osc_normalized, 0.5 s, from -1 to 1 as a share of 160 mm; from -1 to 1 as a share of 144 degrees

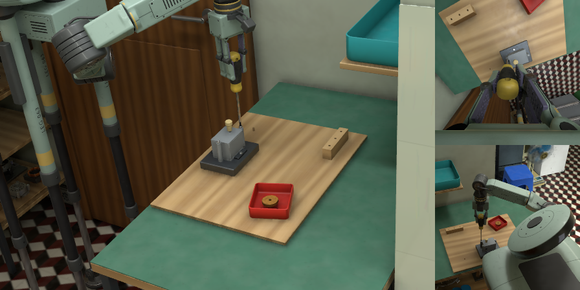R 648 37 259, 0 0 -100, -38 -93 0, 31. Base. Camera 1503 -1284 1008, -49 70 -52, 85 52 -11

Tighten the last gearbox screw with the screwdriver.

[-0.021, -0.013, -0.001, 0.001, 0.000, -0.395, 1.00, 0.000, 0.000, 0.000]
